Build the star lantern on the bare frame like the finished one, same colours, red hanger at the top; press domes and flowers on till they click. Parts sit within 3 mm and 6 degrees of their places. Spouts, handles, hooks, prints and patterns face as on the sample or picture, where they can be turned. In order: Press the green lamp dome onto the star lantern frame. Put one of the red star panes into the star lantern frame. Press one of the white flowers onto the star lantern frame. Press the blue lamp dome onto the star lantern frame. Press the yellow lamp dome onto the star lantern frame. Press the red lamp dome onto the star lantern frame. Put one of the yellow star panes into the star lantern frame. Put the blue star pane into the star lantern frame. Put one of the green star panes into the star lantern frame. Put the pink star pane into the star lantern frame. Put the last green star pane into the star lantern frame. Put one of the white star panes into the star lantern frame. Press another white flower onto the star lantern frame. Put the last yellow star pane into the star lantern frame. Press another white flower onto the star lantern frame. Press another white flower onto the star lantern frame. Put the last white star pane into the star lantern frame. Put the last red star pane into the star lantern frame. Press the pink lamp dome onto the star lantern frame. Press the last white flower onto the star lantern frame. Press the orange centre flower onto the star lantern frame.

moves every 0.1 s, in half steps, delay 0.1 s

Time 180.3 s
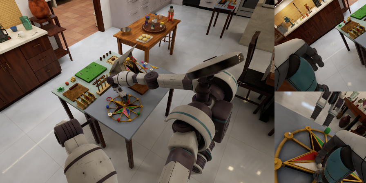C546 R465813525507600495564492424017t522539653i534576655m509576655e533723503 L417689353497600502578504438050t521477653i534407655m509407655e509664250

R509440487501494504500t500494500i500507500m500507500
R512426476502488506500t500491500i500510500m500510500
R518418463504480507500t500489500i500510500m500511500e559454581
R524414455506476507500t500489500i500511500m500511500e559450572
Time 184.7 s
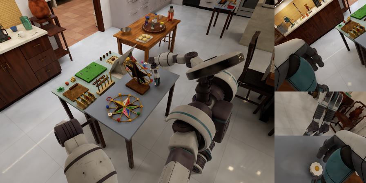C546 R552814588500600496517496402052t521522653i534594655m509594655e621714555 L417689353497600502578504438050t521477653i534407655m509407655e509664250

R500518500
R498510501
hold
hold
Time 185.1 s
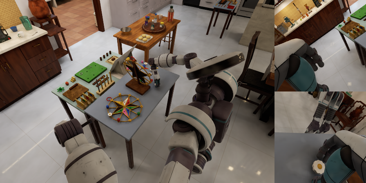C546 R552816588500600496517496402052t521522653i534594655m509594655e620716554 L417689353497600502578504438050t521477653i534407655m509407655e509664250

Rt500503500i500498500m500498500
R502500499t500507500i500494500m500494500
hold
Rt500505500i500494500m500494500
Rt500504500i500494500m500494500
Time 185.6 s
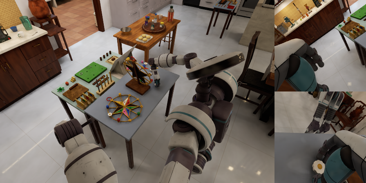C546 R552816588500600496517496402040t521528653i534589655m509589655e620716554 L417689353497600502578504438050t521477653i534407655m509407655e509664250

Rt500504500i500494500m500494500
Rt500504500i500494500m500494500
Rt500499500i500499500m500498500
Rt501510498i499495499m500496498
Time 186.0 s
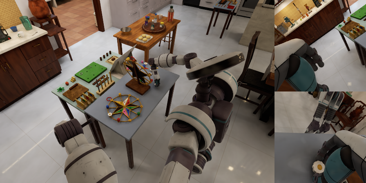C546 R552816588500600496517496402032t521530654i534583655m509582655e620716554 L417689353497600502578504438050t521477653i534407655m509407655e509664250

Rt502522494i499490497m500491496
Rt503531490i498486495m499487494
hold
Rt503529491i498484496m499486495
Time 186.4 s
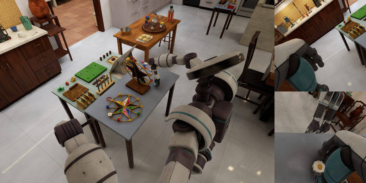C546 R552817588500600496517496402029t522533653i534583654m508581654e620716554 L417689353497600502578504438050t521477653i534407655m509407655e509664250

Ri498484496m500486495
Rt502529491
hold
hold
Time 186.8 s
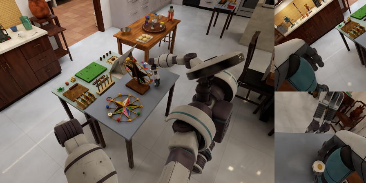C546 R552816588500600496517496402029t521533653i534582655m509581654e620716554 L417689353497600502578504438050t521477653i534407655m509407655e509664250

hold
hold
R500498500
hold
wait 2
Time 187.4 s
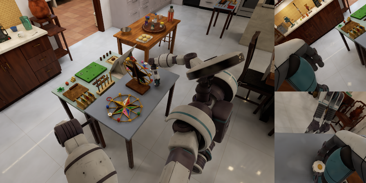C546 R552816588500600496517496402029t521533653i534582655m509581654e620716554 L417689353497600502578504438050t521477653i534407655m509407655e509664250

R502486499
R505470496500502500500
R518448482500512500500e557466510
R532440466498522501500e588458509
R543444448498530501500e612460504
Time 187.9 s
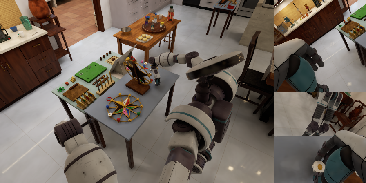C546 R554809586500600496512496401029t521533653i534582655m509581654e631710556 L416689353497600502578504438050t521477653i534407655m509407655e509664250

R547460434496536501500e619468494
R540476424496540501500e615474487
R528484419496542501500e604476484
R517496409496540501500e590480482
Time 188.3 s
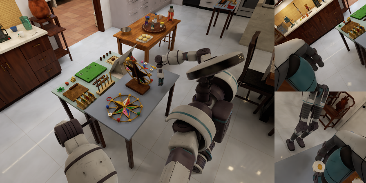C546 R563801573499600496486496401029t521533653i534582655m509581654e654704554 L417688353497600503578504438050t521477653i534407655m509407655e509664250

R505500403496540501500
R490502397498540501500
R480506391498540501500
R467506389499538502500
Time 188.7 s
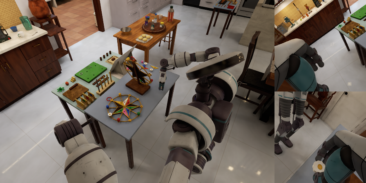C546 R563802553498600496459496409028t521533653i534582655m509581654e667701551 L417689353497600502578504438050t521477653i534407655m509407655e509664250

R459504389499536502500e523492493
R451502391498534501500
R445496397498532501500
R437494400501530502500
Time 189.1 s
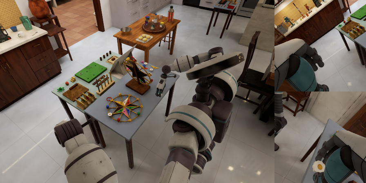C546 R554802531498600497438496422028t521533653i534582655m509581654e669701550 L417689353497600502578504438050t521477653i534407655m509407655e509664250

R430494404501528502500
R423494410501524502500e446514516
R418494414498522501500e430514518
R412494420499520502500
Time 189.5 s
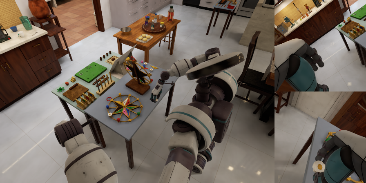C546 R540801512498600498425497434028t521533653i534582655m509581654e658703553 L417688353497600502578504438050t521477653i534407655m509407655e509664250

R410496422499518502500
R409500427501516502500
R406500430501516502500
R403502433501514502500e396542502
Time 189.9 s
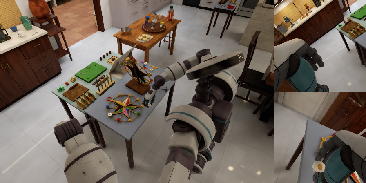C546 R522800497497600498417497444028t521533653i534582655m509581654e640711555 L417689353497600502578504438050t521477653i534407655m509407655e509664250

R402504435501514502500e394544496
R400506438501514502500
R400508438501514502500
R400512438501512502500
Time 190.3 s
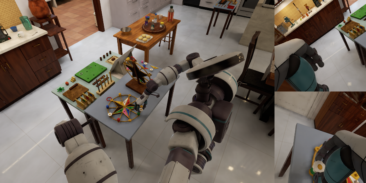C546 R502801483497600498412497453028t521533653i534582655m509581654e619720553 L417689353497600502578504438050t521477653i534407655m509407655e509664250

R405518440501512502500t504529491
R419524451501510502500e418544470
R437528464501508502500e438536473
R465532481e465528481
